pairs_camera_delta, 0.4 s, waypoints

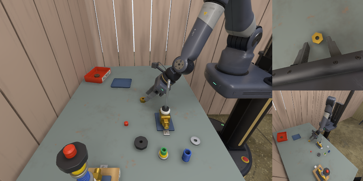R 58 26 680, -60 57 56, 21 -56 80, 46. Base. Camera 444, -3 -83 -56

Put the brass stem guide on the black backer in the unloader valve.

position x=-23 y=+15 z=+16 rotation rx=+0.1 ry=+1.1 rz=+0.8 | base forward=+0 left=+0 turn_left=+0.0
